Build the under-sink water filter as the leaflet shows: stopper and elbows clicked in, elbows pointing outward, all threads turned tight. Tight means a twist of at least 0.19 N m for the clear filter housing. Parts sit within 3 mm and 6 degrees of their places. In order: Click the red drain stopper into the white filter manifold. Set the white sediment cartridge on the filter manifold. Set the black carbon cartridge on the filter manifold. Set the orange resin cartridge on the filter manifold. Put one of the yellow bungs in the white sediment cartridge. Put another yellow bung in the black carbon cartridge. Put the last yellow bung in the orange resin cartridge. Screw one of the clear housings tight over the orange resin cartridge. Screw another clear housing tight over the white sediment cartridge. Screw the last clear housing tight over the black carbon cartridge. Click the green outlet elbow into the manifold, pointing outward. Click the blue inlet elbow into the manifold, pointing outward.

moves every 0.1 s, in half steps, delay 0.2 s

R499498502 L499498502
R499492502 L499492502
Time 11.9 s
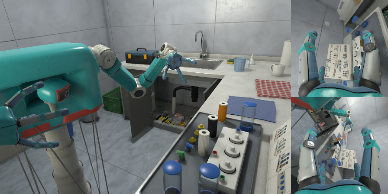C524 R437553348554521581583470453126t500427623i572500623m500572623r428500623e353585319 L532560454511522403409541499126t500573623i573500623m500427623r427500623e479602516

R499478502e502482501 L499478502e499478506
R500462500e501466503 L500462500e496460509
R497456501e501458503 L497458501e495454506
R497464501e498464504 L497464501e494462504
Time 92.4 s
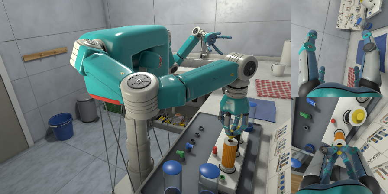C524 R562593379500600500566500425009t500489623i511500623m500511623r488500623e493547359 L608551543539523411413541473126t500573623i573500623m500427623r427500623e538592588

R500520500
R500518500
R499514502
R499508502
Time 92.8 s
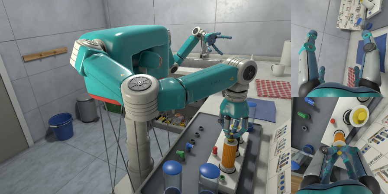C524 R562597379500600500566500425009t500489623i511500623m500511623r488500623e493549360 L608551543539523411413541473126t500573623i573500623m500427623r427500623e538592588

R497504501
hold
hold
hold
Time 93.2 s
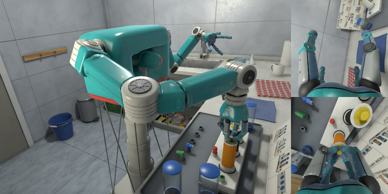C524 R562599379500600500566500425009t500489623i511500623m500511623r488500623e493550360 L608551543539523411413541473126t500573623i573500623m500427623r427500623e538592588

Rt500504498i493500497m500493497r507500497
R499498502t500499500i499500500m500499500r501500500
Rt500498500i502500500m500501500r498500500
R499498502t500497500i503500500m500503500r497500500
Rt500497499i504500499m500504499r496500499
R497494501t500495500i506500500m500507500r494500500
R497480501m500506499r496500500
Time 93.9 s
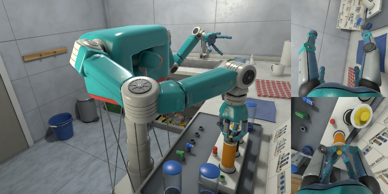C524 R562599379500600500566500425014t500486623i513500623m500514624r486500623e493550360 L608551543539523411413541473126t500573623i573500623m500427623r427500623e538592588

R498466499500498500500t500496501i505500500m500504500r497500500
R491466490500484500500t500489500i511500500m500510500r490500500
R482472481500468500500t500482500i518500500m500517500r482500500
R476484476500452500500t500480500i521500500m500520500r479500500
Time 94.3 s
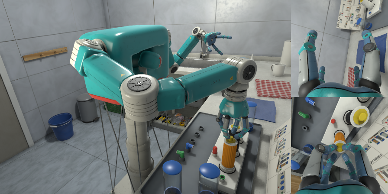C524 R562595379500600500568500426025t500481623i519500623m500519623r481500623e493549360 L608551543539522411413541473126t500573623i573500623m500427623r427500623e538592588

R471494472500442500500
R469502471498438499500
R471502472498436499500
R471502472500436500500
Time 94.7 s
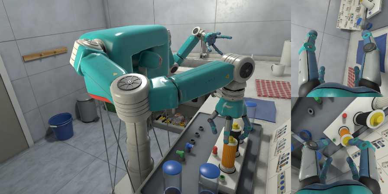C524 R556593373500600500590500457064t500461623i539500623m500538623r461500623e488547355 L609551543539522411413541473126t500573623i573500623m500427623r427500623e538592588

R470504469500436500500
R470504469499436502500e469488482
R471502472497436501500
R471502472498436499500
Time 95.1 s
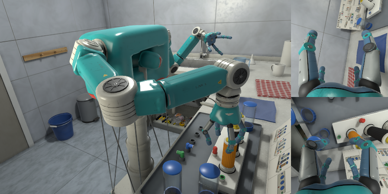C524 R550594366500600500600500505067t500460623i541500623m500540623r459500623e481546351 L608551543539522411413541473126t500573623i573500623m500427623r427500623e538592588

R472506470500436500500
R472506470500436500500
R469504471500436500500
R471504472500438500500
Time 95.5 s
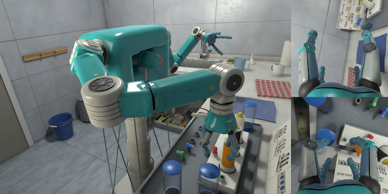C524 R544595359500600500586500551068t500460623i541500623m500540623r459500623e474544347 L608551543539522411413541473126t500573623i573500623m500427623r427500623e538592588

R476506476500444500500
R482508481498454499500
R486508487498466499500
R492510494500480500500
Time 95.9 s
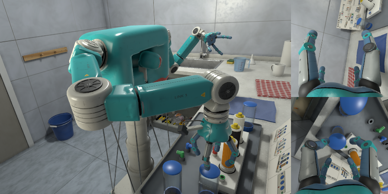C524 R538597354500600501555499583068t500460623i541500623m500540623r459500623e467544345 L608551543539522411413541473126t500573623i573500623m500427623r427500623e538592588

R498510499
hold
R499500502
hold
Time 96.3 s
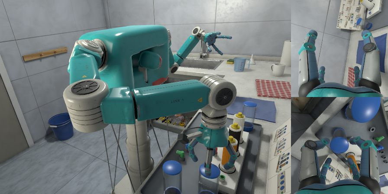C524 R537599352500600500544500590068t500460623i541500623m500540623r459500623e465544344 L608551543539523411413541473126t500573623i573500623m500427623r427500623e538592588

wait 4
R498512499
R496526498
R496530498
R498528499t500504500i496500500m500496500r504500500
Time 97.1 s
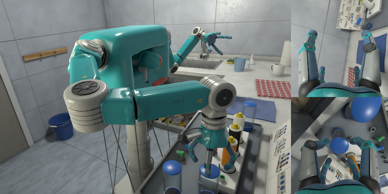C524 R537601352500600500544500590068t500460623i541500623m500540623r459500623e465545344 L608551543539522411413541473126t500573623i573500623m500427623r427500623e538592588

R498522499t500505500i495500500m500495500r505500500
R498512499t500505500i495500500m500495500r505500500
Rt500505500i495500500m500495500r505500500
Rt500505500i495500500m500495500r505500500
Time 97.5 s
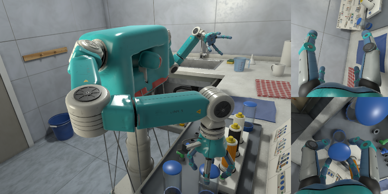C524 R536607352500600500544500590062t500462623i539500623m500538623r462500623e465548345 L608551543539523411413541473126t500573623i573500623m500427623r427500623e538592588

Rt500506500i495500500m500495500r505500500
Rt500501500i495500500m500500499r501500500
Rt500503499i496500499m500495499r504500499
Rt500509497i489500496m500486496r513500496
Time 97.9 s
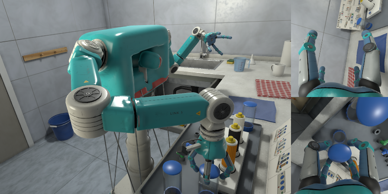C524 R536608352500600500544500590054t500467624i534500623m500535624r466500623e465549345 L608551543539523411413541473126t500573623i573500623m500427623r427500623e538592588

R499496502t500514495i482500493m500479493r520500493
R499480502499496502500t500515495i480500493m500478493r522500493
R500462500497488501500m500478493
R500440500498472499500
R499424502500454500500r521500493
R500412504500442500500
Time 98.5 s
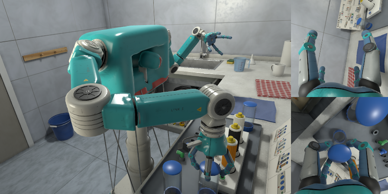C524 R536604352500600499541501591051t500469623i531500622m500534623r467500623e465547345 L609551543539523411413541473126t500573623i573500623m500427623r427500623e538592588

R504404506500434500500
R511404514499432502500e517448501
R519408522499434502500
R531414534500432500500
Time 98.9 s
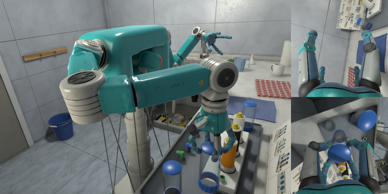C524 R537586352500600500499500600051t500469623i531500622m500534623r467500623e466538344 L608551543539523411413541473126t500573623i573500623m500427623r427500623e538592588

R542426547500432500500
R552444556499432502500
R559462564499432502500e566470534
R563474565500436500500e566466538 Le500500500
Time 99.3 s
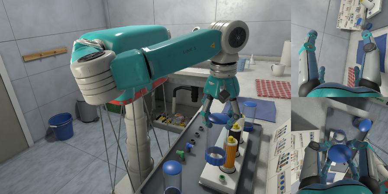C524 R542569358500600500455500589051t500469623i531500622m500534623r467500623e475528346 L608551543539522411413541473126t500573623i573500623m500427623r427500623e538592588

R559480564500440500500e565480540
R545488551501448498500e551490534
R532502536500460500500i482501494m499478493r521501493
R516508518500478500500i482501494m499478493r521501493
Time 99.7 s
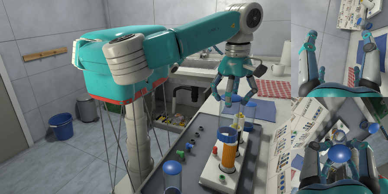C524 R557561374499600500414499552051t500469623i531500622m500534623r467500623e490522355 L609551543539522411413541473126t500573623i573500623m500427623r427500623e538591588

R506508507i482501494m499478493r521501493
Ri482501494m498478493r521501493
R498500499i482501494m498478493r521501493
Ri482501494m498478493r521501493
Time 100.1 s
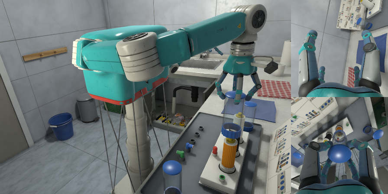C524 R562563379499600500406499534051t500469623i531500622m500534623r467500623e495523359 L609551543539523411413541473126t500573623i573500623m500427623r427500623e538592588

Ri482501494m498478493r521501493
R497496501i482501494m498478493r521501493
Ri482501494m498478493r521501493
Ri482501494m498478493r521501493
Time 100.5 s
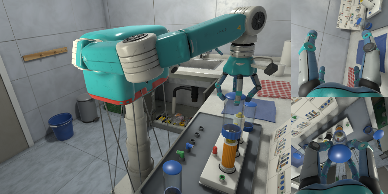C524 R562564378499600500406499535051t500469623i531500622m500534623r467500623e495523358 L609551543539523411413541473126t500573623i573500623m500427623r427500623e538592588

Ri482501494m498478493r521501493
Ri482501494m498478493r521501493
Ri482501494m498478493r521501493
R499500502i482502494m498478493r521502493
R501514503i482502494m498478493r521502493
R504532502i482502494m498478493r521502493
R502552501i482502494m497478493r522502493
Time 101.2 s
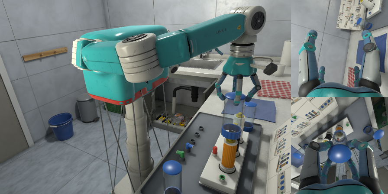C524 R562564378499600500406499535051t500469623i531500622m500534623r467500623e495523358 L608551543539523411413541473126t500573623i573500623m500427623r427500623e538592588

R500570500i482502494m497478492r522502492
R499576502i482502494m497478492r521502492
R499576502i482502494m497478493r521502493
R500570500i482502494m497478493r521502493
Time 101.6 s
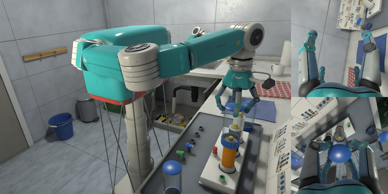C524 R562576379499600500406499535051t500469623i531500622m500534623r467500623e495530358 L609551543539523411413541473126t500573623i573500623m500427623r427500623e538592588

R498558499i482502494m497478493r521502493
R498538499i482502494m497478492r521502492
R499520502i482502494m497478492r522502492
R499506502i482502494m497478492r522502492
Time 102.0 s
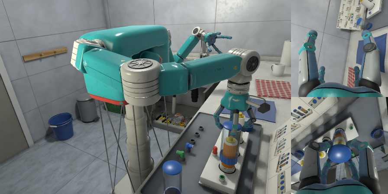C524 R563590379499600500406499534051t500469623i531500622m500534623r467500623e494538358 L609551543539523411413541473126t500573623i573500623m500427623r427500623e538592588

Ri482502494m497478493r521502493
Ri482502494m497479493r521502493
Ri482502494m497479493r521502492
Ri482502494m497478492r522502492
Ri482502494m497478492r522502492
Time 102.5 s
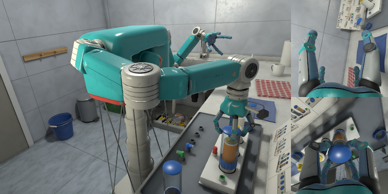C524 R563595379499600500406499535051t500469623i531500622m500534623r467500623e494540358 L608551543539523411413541473126t500573623i573500623m500427623r427500623e538592588

Ri482502495m497478493r521502493
Ri482502494m497479493r521502493
Ri482502494m497479493r522502492
Ri482502494m497478493r522502492
R497498501i482502494m497478493r522502492
R498500499i482502494m497478493r521502492
R498504499i482502494m497478492r521502492
R498508499i482502494m497478492r521502492e498500499
R498510499i482502494m497478493r521502493
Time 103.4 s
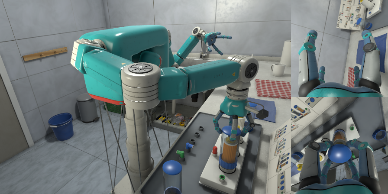C524 R562595378499600500406499535051t500469623i531500623m500534623r467500623e494540358 L608551543539523411413541473126t500573623i573500623m500427623r427500623e538592588

R500506500i482502494m497478493r521502493
R499506502500504500500i482502494m497478493r521502493
R497504503500522500500i482502494m496479493r522502492
R497504503500546500500i482502494m496479493r522502492
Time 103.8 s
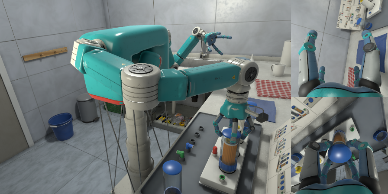C524 R562597378499600500406499535051t500469623i532500623m500534623r467500623e494541358 L608551543539523411413541473126t500573623i573500623m500427623r427500623e538592588

R497504503500574500500i482502494m496478492r521502492
R497504503500596500500i482502494m496479493r521502493
R497504503500604500500i482502494m496479493r521502493
R497504503500606500500i482503494m496479493r521502493e502504501
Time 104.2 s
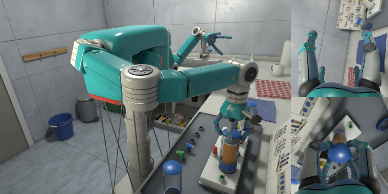C524 R562597378499600500423500564051t500469623i532500623m500533623r467500622e494542358 L608551543539523411413541473126t500573623i573500623m500427623r427500623e538592588

R497504503500604500500i482503494m496479493r521502493
R497504503500604500500i482503494m496479493r521502493
R497504503500606500500i483503494m496479493r521503493
R497504503500606500500i483503494m496479493r521503493
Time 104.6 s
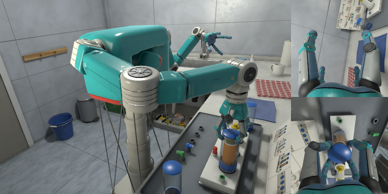C524 R562597378500600499491501600051t500469623i531500623m500533623r467500623e493543358 L608551543539523411413541473126t500573623i573500623m500427623r427500623e538592588

R498504504500604500500i483503494m496479493r521503493
R498504504502604501500i483503494m496479493r521503493
R498504504502606501500i483503495m496479494r521503493e501508503
R498504504500606500500i483503495m496479494r521503493
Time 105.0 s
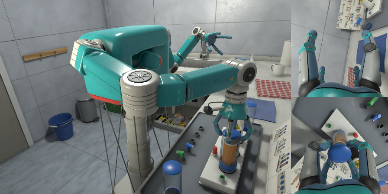C524 R562597378500600499557501582051t500469623i531500623m500533623r467500623e493545359 L608551543539522411413541473126t500573623i573500623m500427623r427500623e538592588

R499504502500606500500i483503495m496479494r521503493
R499504502502604501500i483503495m496478493r521503493
R499504502500606500500i483503495m496478493r521503493
R499504502500606500500i483503495m496478493r521503493
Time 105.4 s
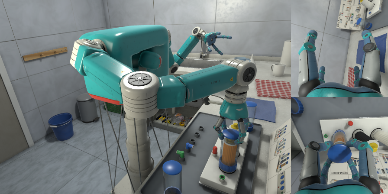C524 R562598379500600499600500507051t500469623i531500623m500534623r467500623e493547359 L608551543539522411413541473126t500573623i573500623m500427623r427500623e538592588

R499504502500606500500t500513496i483503495m496479493r521503493
R499504502500606500500i483503495m496479493r521503493e500512504
R499504502502606501500i483503495m496479493r521503493
R499504502503606499500i483503495m496479493r522503493
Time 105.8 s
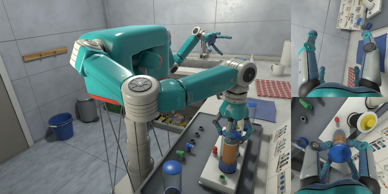C524 R562598379499600499575500434051t500469623i531500623m500534623r467500623e493550360 L608551543539522411413541473126t500573623i573500623m500427623r427500623e538592588

R499506502500606500500i483503495m496479493r521503493
R499504502500606500500i483503495m496479493r521503493
R497504501500604500500i483503494m496479493r522503492e498514504
R497506501500602500500i483503495m496479493r522503493
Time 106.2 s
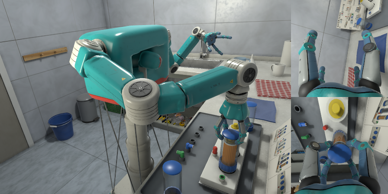C524 R562598379499600499505499400051t500469623i532500623m500534623r467500623e494553361 L608551543539523411413541473126t500573623i573500623m500427623r427500623e538592588

R497504501500584500500i483503495m496479493r522503493
R497504501500562500500i483503495m496479493r521503493
R497504501500536500500i483503494m496479493r521503493
Ri483503494m496479493r521503493
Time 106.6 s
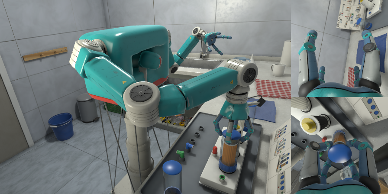C524 R562598379499600499443499418051t500469623i532500623m500534623r467500622e494555362 L608551543539523411413541473126t500573623i573500623m500427623r427500623e538592588

Ri483503494m496479493r521503493
Ri483503494m496479493r521503493
R500496500i483503494m496479493r521503493
Ri483503494m496479493r521503493
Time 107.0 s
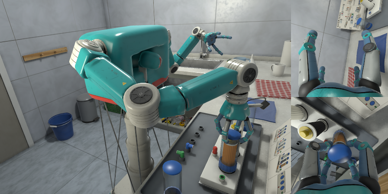C524 R563598378499600499426499432051t500469623i532500623m500534623r467500622e494556363 L608551543539522411413541473126t500573623i573500623m500427623r427500623e538592588

Ri483503494m496478493r521503493
Ri483503495m496479493r521503493
R499498502t500511497i486503496m497482495r518503495
Rt500505499i494501499m498492499r508501499
Rt500499500i501500500m500501500r499500500
Rt500498500i502500500m500502500r498500500
Rt500497500i503500500m500503500r497500500
Rt500496500i503500500m500503500r497500500
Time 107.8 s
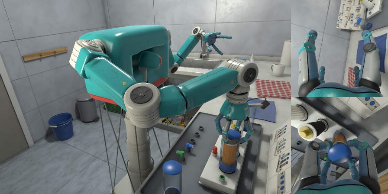C524 R563598378499600499426499432054t500468623i533500623m500535623r466500623e494556363 L608551543539523411413541473126t500573623i573500623m500427623r427500623e538592588

hold
R498498499t500497500i502500500m500501500r499500500
Ri502500500
R497500501500488500500
R496504500500470500500
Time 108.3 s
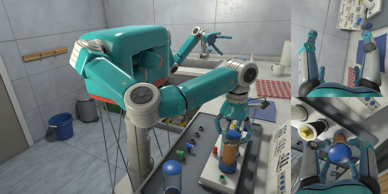C524 R563598379499600499426499432061t500464623i536500623m500538623r463500623e494556363 L608551543539523411413541473126t500573623i573500623m500427623r427500623e538592588

R496504500500440500500
R497500501500410500500
R499496502500396500500r499500500
R500496500500394500500
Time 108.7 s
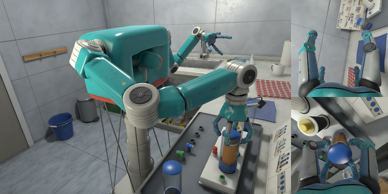C524 R562599379499600499445499416062t500463623i537500623m500538623r463500623e493556362 L608551543539523411413541473126t500573623i573500623m500427623r427500623e538592588

R500496500500392500500
R497498501500392500500e500478491
R497498501500392500500
R500496500500392500500
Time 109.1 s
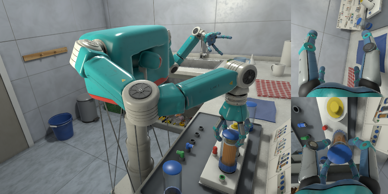C524 R562599379499600499523500403062t500463623i537500623m500538623r462500623e493553361 L608551543539523411413541473126t500573623i573500623m500427623r427500623e538592588

R500498500499392502500
R500498500499394502500
R499496502500394500500
R497496501500392500500
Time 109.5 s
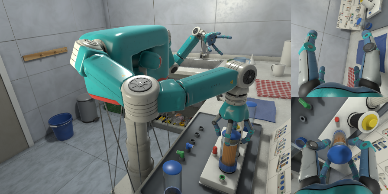C524 R562599379499600499587500451062t500463623i537500623m500538623r462500623e493549360 L608551543539522411413541473126t500573623i573500623m500427623r427500623e538592588

R497498501500392500500
R500498500500392500500
R500498500500392500500
R499496502500392500500
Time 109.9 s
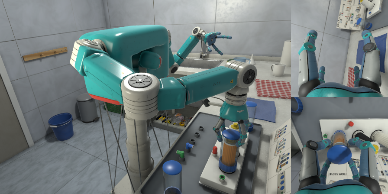C524 R562599379499600500595501530062t500463623i537500623m500538623r462500623e493547359 L608551543539522411413541473126t500573623i573500623m500427623r427500623e538592588

R499496502500392500500e502482496
R497498501499392502500
R498498499499392502500
R500498500500392500500
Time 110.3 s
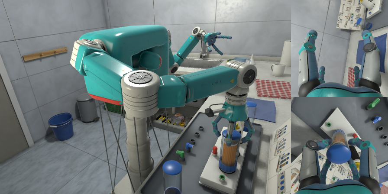C524 R562599379499600500542500591062t500463623i537500623m500538623r462500623e493545359 L608551543539523411413541473126t500573623i573500623m500427623r427500623e538592588

R500498500501392498500
R497496501500392500500
R497496501500394500500
R499498502500394500500
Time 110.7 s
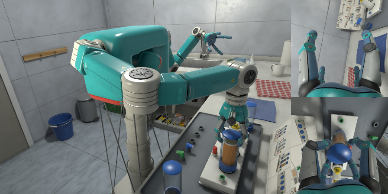C524 R562599378499600500462500592062t500463623i537500623m500538623r462500623e494543358 L608551543539523411413541473126t500573623i573500623m500427623r427500623e538592588

R500498500498410499500
R500496500500432500500
R499496502500462500500
R499498502500486500500
